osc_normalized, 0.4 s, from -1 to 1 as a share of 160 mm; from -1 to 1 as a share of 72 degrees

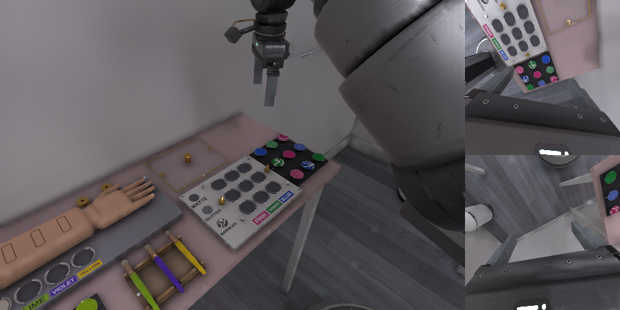R 505 -279 229, 0 0 -100, 0 100 0, 110. L 534 145 229, 0 0 -100, 95 -32 0, 110. Base. Camera 20 497 521, 69 -37 -63, -45 -89 2

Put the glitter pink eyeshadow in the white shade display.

[0.000, 0.000, 0.000, 0.000, 0.000, 0.000, -1.00, -0.052, -0.169, -0.137, 0.003, 0.003, -0.516, -1.00, 0.000, 0.000, 0.000]
